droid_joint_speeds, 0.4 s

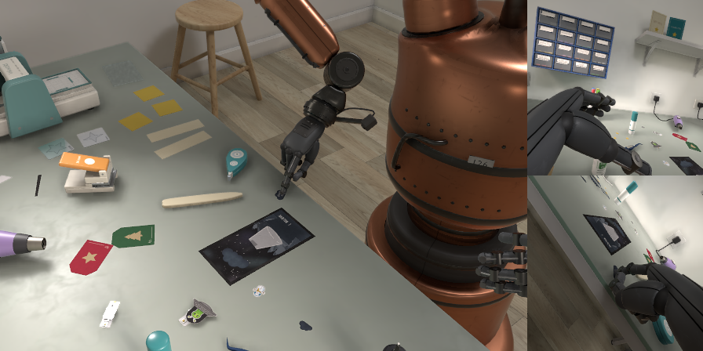R joints 56 68 25 138 -2 -71 -56, 376 -223 -3, 18 -3 -98, 98 -13 18, 0, tips 28 66 79, 24 92 102, 5 34 53, -8 31 49. L joints 38 57 15 95 86 57 -102, 555 157 191, 10 -94 -33, -93 3 -36, 81, tips 13 10 103, 18 -89 104, 3 -89 105, -11 -90 102. Torso joints 202. Camera 1056 185 643, -63 -45 -63, -58 81 0

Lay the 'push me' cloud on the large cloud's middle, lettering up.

[0.01, 0.01, -0.02, 0.06, -0.02, -0.07, 0.01, 1.00, 0.000, 0.000, 0.000, -0.002, 0.000, -0.001, 0.000, 0.000, 0.000, 0.000, 0.000, 0.000, 0.00, 0.00, 0.00, 0.00, 0.00, 0.00, 0.00, 0.00, 0.000, 0.000, 0.000, 0.000, 0.000, 0.000, 0.000, 0.000, 0.000, 0.000, 0.000, 0.000, 0.000]
